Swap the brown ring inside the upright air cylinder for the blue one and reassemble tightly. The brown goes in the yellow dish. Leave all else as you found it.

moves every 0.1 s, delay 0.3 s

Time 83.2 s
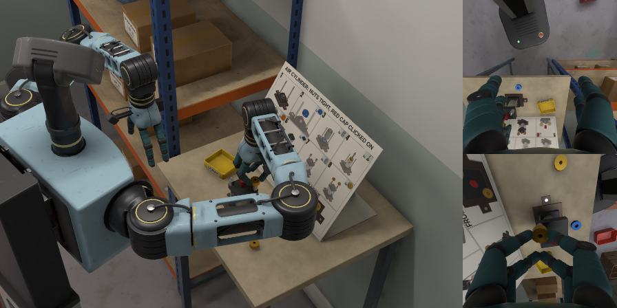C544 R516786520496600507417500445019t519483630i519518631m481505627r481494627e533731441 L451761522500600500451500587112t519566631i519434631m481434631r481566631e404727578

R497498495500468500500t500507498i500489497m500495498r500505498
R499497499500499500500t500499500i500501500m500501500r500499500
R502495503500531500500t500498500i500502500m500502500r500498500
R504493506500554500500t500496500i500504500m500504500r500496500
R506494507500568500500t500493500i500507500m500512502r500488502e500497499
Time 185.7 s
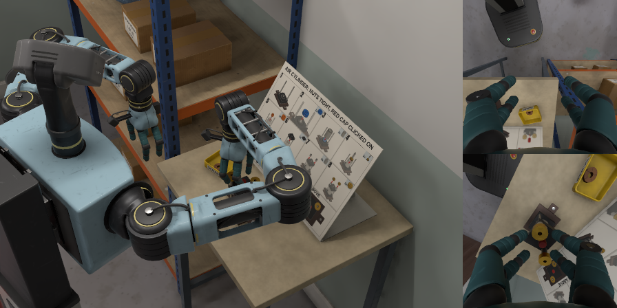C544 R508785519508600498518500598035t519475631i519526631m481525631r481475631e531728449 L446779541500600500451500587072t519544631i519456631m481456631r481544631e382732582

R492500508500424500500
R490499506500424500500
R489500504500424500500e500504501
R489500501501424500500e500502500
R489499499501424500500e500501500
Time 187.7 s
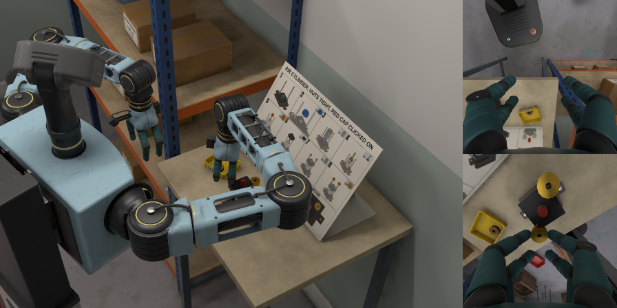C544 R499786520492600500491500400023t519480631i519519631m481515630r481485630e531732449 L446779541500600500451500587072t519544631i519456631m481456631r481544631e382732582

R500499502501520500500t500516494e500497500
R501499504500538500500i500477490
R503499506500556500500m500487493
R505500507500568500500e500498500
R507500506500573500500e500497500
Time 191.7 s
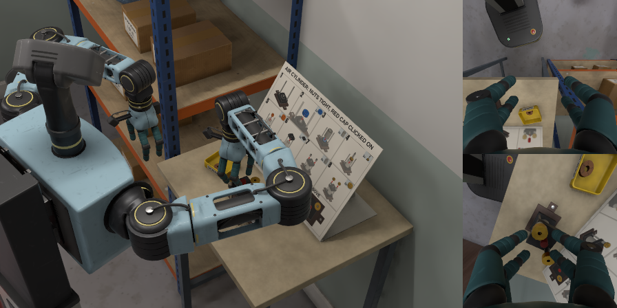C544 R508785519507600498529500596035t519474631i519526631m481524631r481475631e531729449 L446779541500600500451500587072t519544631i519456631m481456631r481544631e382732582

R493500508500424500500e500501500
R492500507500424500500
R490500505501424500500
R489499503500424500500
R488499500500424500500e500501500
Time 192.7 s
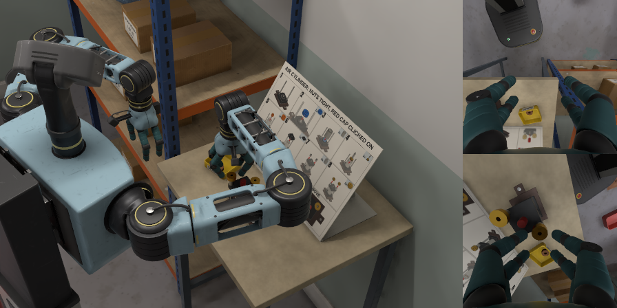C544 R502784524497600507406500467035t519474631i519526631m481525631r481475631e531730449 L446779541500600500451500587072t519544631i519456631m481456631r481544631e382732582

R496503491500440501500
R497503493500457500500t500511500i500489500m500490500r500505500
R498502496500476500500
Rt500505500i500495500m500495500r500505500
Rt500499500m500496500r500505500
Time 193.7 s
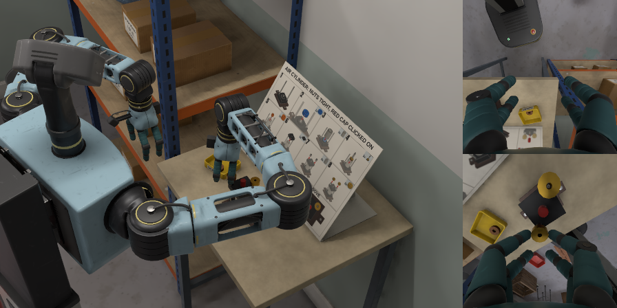C544 R499786521492600500491500400024t519480631i519520631m481516631r481482631e531732449 L446779541500600500451500587072t519544631i519456631m481456631r481544631e382732582

Ri500486495
R500499500500507500500t500510497i500485495m500497499
R500499501500520500500i500484495r500503499
R501500504500538500500t500511496i500484494
R503500506500555500500m500496498e500499501
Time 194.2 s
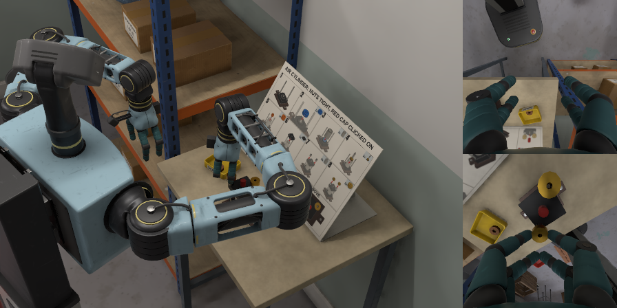C544 R499786521492600500491500400020t519482631i519518631m481506627r481492627e531732449 L446779541500600500451500587072t519544631i519456631m481456631r481544631e382732582

R505500507500567500500t500508497i500488496m500499500r500500501e500496500
R507499507500573499500t500510496i500486495m500497499r500502499
R509499505500576499500t500512496i500483494m500495498r500505498
R510500503500576500500t500513495i500481492m500493496r500508496
R511499500501576500500t500515494i500478491m500491495r500510495e500496499
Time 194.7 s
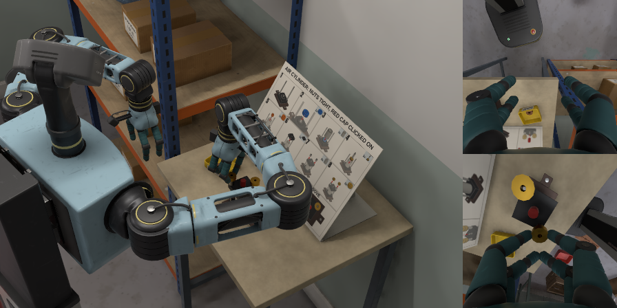C544 R500786523494600505432500427020t518482631i519518631m481506627r481492628e531731449 L446779541500600500451500587072t519544631i519456631m481456631r481544631e382732582

R511499498501576500500t500516494i500476489m500489494r500511494
R510499496500576500500
R509499494500576500500
R507499492500576500500t501515494r500510495e499499503
R506499490500576500500e500498500
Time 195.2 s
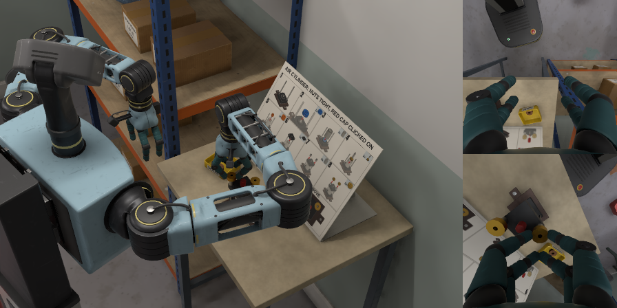C544 R504787525501600508402500517019t518483630i519518631m481505627r481493627e531731448 L446779541500600500451500587072t519544631i519456631m481456631r481544631e382732582

R504499489500577500500e499498503
R501499488500577500500e500499500
R499499488500576500500e499501503
R496499488500576500500e499502503
R494499489499576500500e499502503
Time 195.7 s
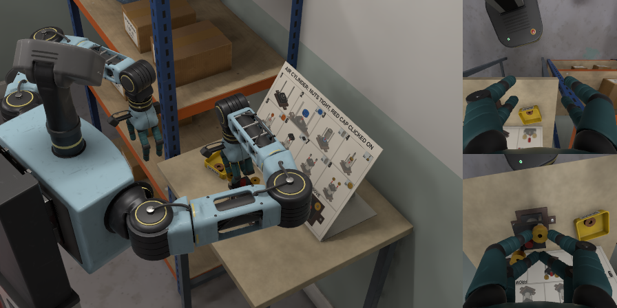C544 R508787521508600502482500598019t519483630i519518631m481504627r481493627e531730449 L446779541500600500451500587072t519544631i519456631m481456631r481544631e382732582

R492499491500576500500e499501503
R491499493500576500500e500501500
R489499495500576500500e500500500
R489499497500576500500
R488500499500576500500
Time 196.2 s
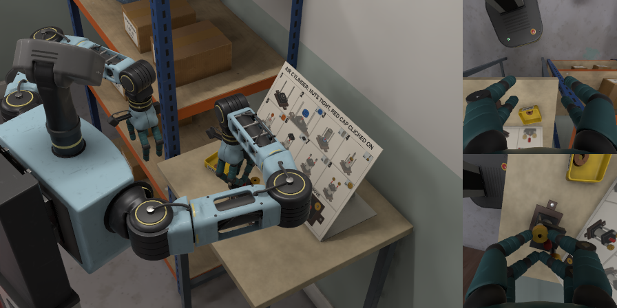C544 R506787516505600493580500560019t519483630i519518631m481504627r481493627e531731449 L446779541500600500451500587072t519544631i519456631m481456631r481544631e382732582

R489500501500570500500
R491499502500560500500
Rt500508498i500487496m500495498r500505498
R499497499500504500500t499500500i500500499m500499500r500499500
R503495497500472500500t500498500i500502500m500502500r500498500e500496500
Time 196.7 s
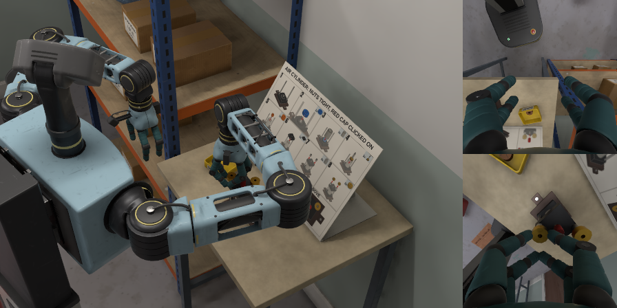C544 R502787516498600492595500468019t519483630i519518631m481504627r481493627e531731449 L446779541500600500451500587072t519544631i519456631m481456631r481544631e382732582

R507493496500447500500t500496500i500504500m500504500r500496500e500495500
R509494497500433500500t500493500i500507500m500513502r500490502e500494500
R511496499500427500500t500493500i500507500m500515503r500488503e500497500
R511498501500425500500t500496500i500503500m500514503r500488503e500498500
R510499503500424500500t500499500m500510502r500491502e500499500
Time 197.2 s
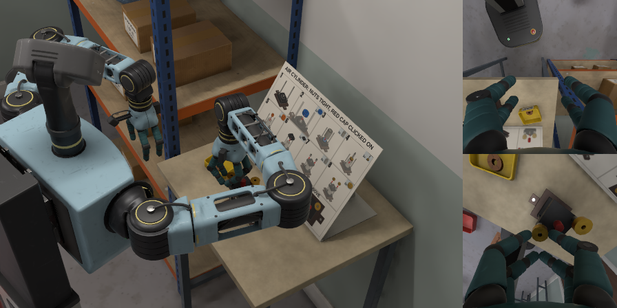C544 R502785516498600492597500475026t519479631i519521631m481507627r481490627e531730449 L446779541500600500451500587072t519544631i519456631m481456631r481544631e382732582

R509500505500424500500e500499500
R507500507500424500500m500504501e500499500
R505500509500424500500r500498501e500499500
R502499510500424500500e500499500
R500499510500424500500e500499500
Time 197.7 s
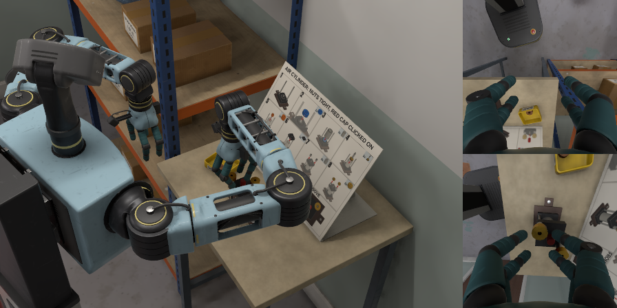C544 R507785517506600494567500574035t519474631i519526631m481523630r481476630e531730449 L446779541500600500451500587072t519544631i519456631m481456631r481544631e382732582

R498499510500424500500
R496499509501424500500
R493499508501424500500
R491500507501424500500e500503500
R490500505500424499500e500500500
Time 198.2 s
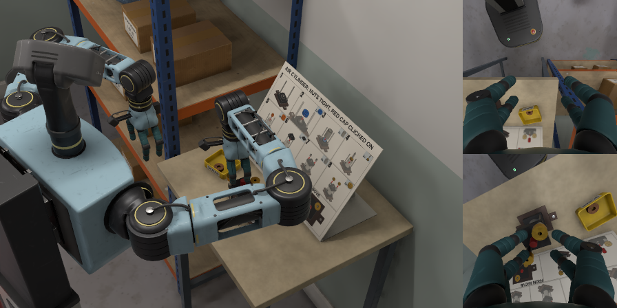C544 R508785522507600502464500593035t519474631i519526631m481525631r481475631e531730449 L446779541500600500451500587072t519544631i519456631m481456631r481544631e382732582

R489500503500424500500
R489499500500424500500
R488499498500424500500
R489499496501424500500e500503500
R490501493501424500500e501503500
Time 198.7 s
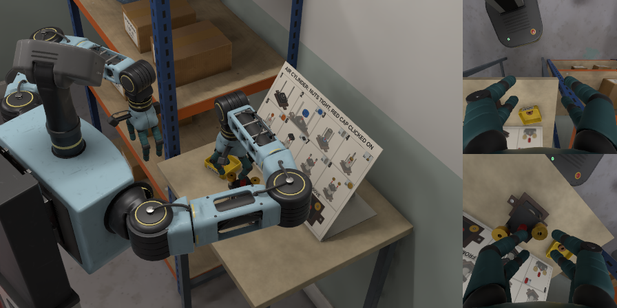C544 R504785524501600508401500510035t519474631i519526631m481525631r481475631e531731449 L446779541500600500451500587072t519544631i519456631m481456631r481544631e382732582

R492503491500424500500e501502500
R494505490500430500500e500503501
R496504491500440500500
R497503493500457500500t500511500i500489500m500490500r500506500
R498501496500476500500
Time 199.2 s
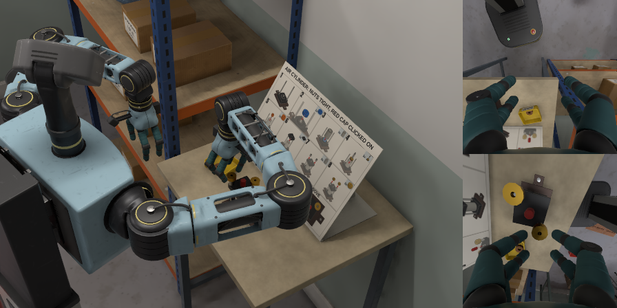C544 R500785522493600504446500416035t519474631i519526631m481525631r481475631e531732449 L446779541500600500451500587072t519544631i519456631m481456631r481544631e382732582

R499501498t500505500i500495500m500495500r500506500
Ri500499500m500496500r500506500
Rt500502499i500497499r500502499
Rt500509497i500488496m500489496r500510496
Rt500515495i500479492m500482492r500517493
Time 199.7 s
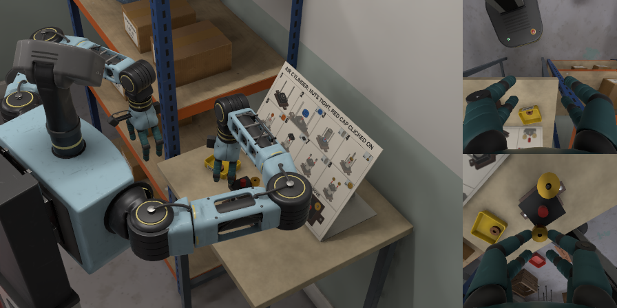C544 R499786521492600501491500400022t519481631i519519632m481517631r481480631e531733449 L446779541500600500451500587072t519544631i519456631m481456631r481544631e382732582

Rt500518493i500474488m500478489r500521490
R499499499500502500500m500485492
R500499500500510500500i500474488r500512494
R500499502500521500500
R501499504500535500500
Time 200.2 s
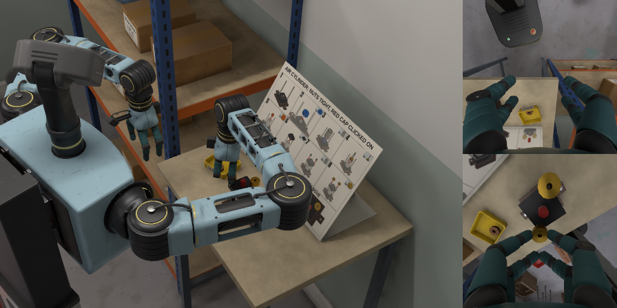C544 R499787521492600501491500400018t518483631i519518631m481504626r481493627e531733449 L446779541500600500451500587072t519544631i519456631m481456631r481544631e382732582

R502499505500547500500e500497501
R504499506500554500500
R505499505500556500500
R506499504501557500500
R506499503501557500500
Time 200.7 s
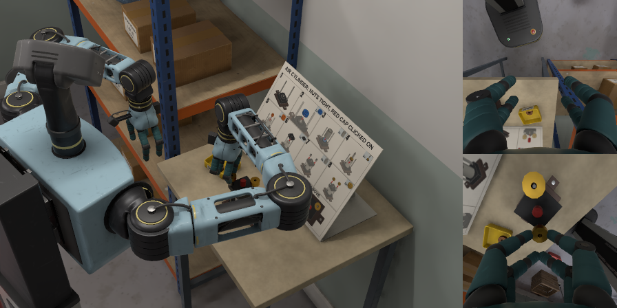C544 R499787522492600504451499413018t518483631i519517631m481504626r481493627e531732449 L446779541500600500451500587072t519544631i519456631m481456631r481544631e382732582

R507499502500557499500e501498501
R508500501500557500500e499496502
R508499500500557500500
R508499498500557500500
R508499497500557500500
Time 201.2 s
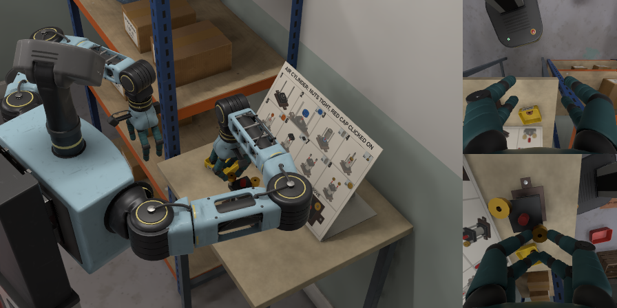C544 R502787525498600508403500477018t518483631i519517631m481504626r481493627e531732449 L446779541500600500451500587072t519544631i519456631m481456631r481544631e382732582

R507499495500557500500
R506499494500557500500e500499500
R506499493500557500500e500497500
R505499492500557500500e499498503
R503499491500558500500e499499503
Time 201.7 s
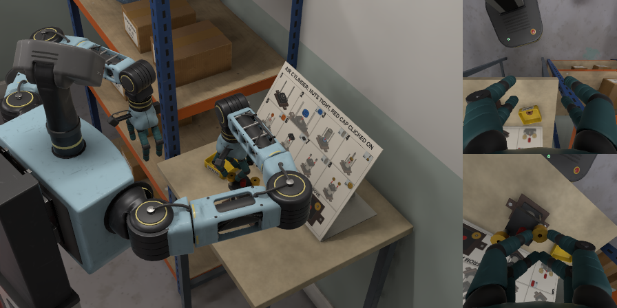C544 R506787524505600507417500556018t518483631i519517631m481504626r481493627e531732448 L446779541500600500451500587072t519544631i519456631m481456631r481544631e382732582

R502499491500558500500e499500503
R501499491500557500500e499501503
R499499491500557500500e500501500
R498499491500557500500e500501500
R496499491500557500500e500500500
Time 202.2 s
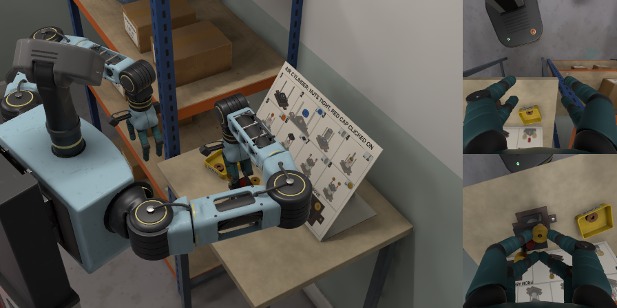C544 R508787521508600501486500599018t518483631i519517631m481504626r481493627e531731449 L446779541500600500451500587072t519544631i519456631m481456631r481544631e382732582

R495499491500557500500e500500500
R494499492500557500500e500501500
R493499493500557500500e500502501
R492499495500557500500e501503501
R492499496500557500500e500502501
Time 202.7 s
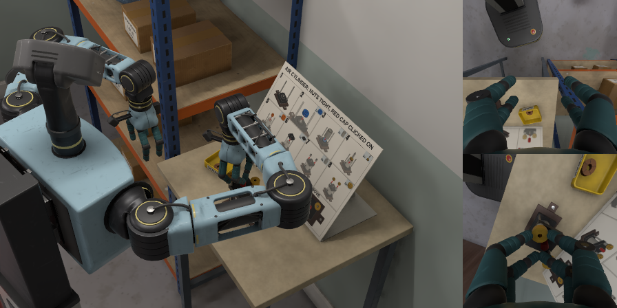C544 R507787517507600495563500578018t518483631i519517631m481504626r481493627e531731449 L446779541500600500451500587072t519544631i519456631m481456631r481544631e382732582

R491499497500557500500e500502501
R491499498500557500500e500501500
R491499500500557500500e500501501
R491499501500556500500e500501500
R493499502500550500500
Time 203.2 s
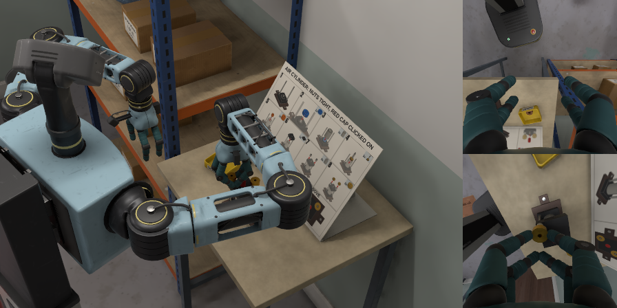C544 R504787516501600492600500506018t518483631i519517631m481504626r481493627e531732449 L446779541500600500451500587072t519544631i519456631m481456631r481544631e382732582

R494499502500540500500
R496499501501525500500
hold
hold
R499499499500502500500
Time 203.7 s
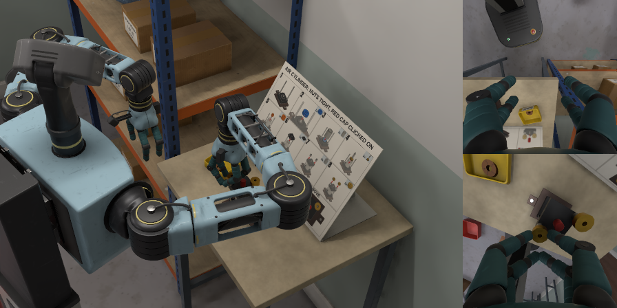C544 R501787517495600493580500440018t518483631i519517631m481504626r481493627e531732449 L446779541500600500451500587072t519544631i519456631m481456631r481544631e382732582

R499499499500500500500
hold
hold
hold
hold
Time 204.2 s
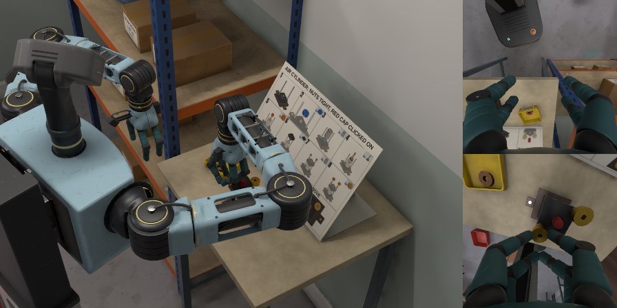C544 R500787517495600494576500435018t518483631i519517631m481504626r481493627e531733449 L446779541500600500451500587072t519544631i519456631m481456631r481544631e382732582

R499494499500500500500t501511496i499482493m500493497r500507497
R499489499500498500500t500503499i500496499m500498499r500502499
R501481499500487500500t500498500i500501500m500502500r500499500
R503475499501474500500t500496500i500503500m500504500r500497500
R508476499500465500500t500492500i500507500m500509501r500492501
R513480499500460500500i500507500m500514503r500488502
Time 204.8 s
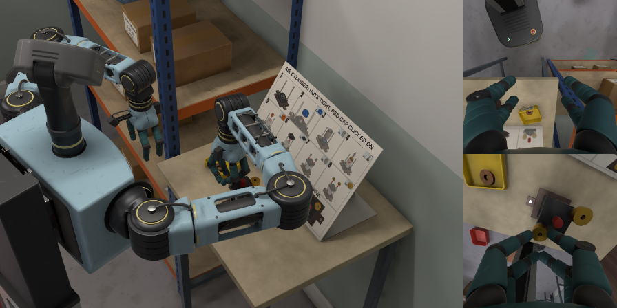C544 R501784517495600493579500439018t518483630i519518631m481506627r481492627e531732449 L446779541500600500451500587072t519544631i519456631m481456631r481544631e382732582

R519484498500454500500t501496500m500514503r500487503
R524488498500447500500m500511503r500490503e501492495
R530491497500439500500m500507502r500493502
R535493497500435499500t500499500m500505501
R534497497500434499500
